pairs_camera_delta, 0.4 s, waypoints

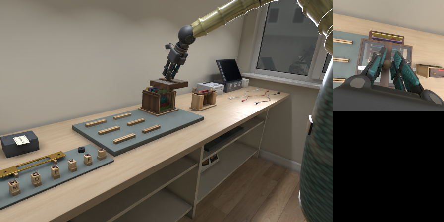R 13 -196 1169, -37 68 63, 77 -16 62, 23. Camera 424, 7 -95 -32

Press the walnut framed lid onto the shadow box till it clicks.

position x=-45 y=-9 z=+37 rotation rx=+0.4 ry=-0.2 rz=+0.5 grip=-23
